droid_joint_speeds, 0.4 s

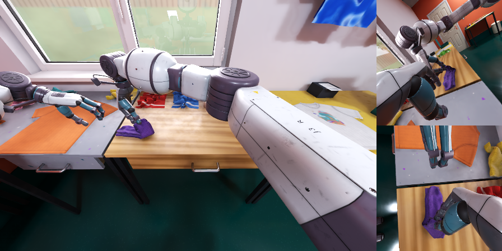R joints 125 -8 -87 58 88 -95 15, 731 249 828, -42 -51 -76, 47 59 -66, 0, tips 21 45 154, 30 64 155, 6 62 154. L joints 103 73 -65 82 138 -74 -79, 725 456 845, 7 -33 -94, -20 92 -33, 60, tips 21 -18 153, 29 -98 155, 5 -98 155. Torso joints 266. Base. Head 0 42. Camera 266 0 1220, 74 0 -67, 0 -100 0

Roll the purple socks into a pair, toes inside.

[-0.01, -0.02, 0.00, -0.02, -0.01, 0.01, -0.04, 1.00, 0.000, 0.000, 0.000, 0.000, 0.000, 0.000, 0.000, 0.000, 0.000, 0.00, 0.00, 0.00, 0.00, 0.00, 0.00, 0.00, 0.49, 0.000, 0.000, 0.000, 0.000, 0.000, 0.000, 0.000, 0.000, 0.000, 0.000, 0.000, 0.000, 0.000, 0.00, 0.00]
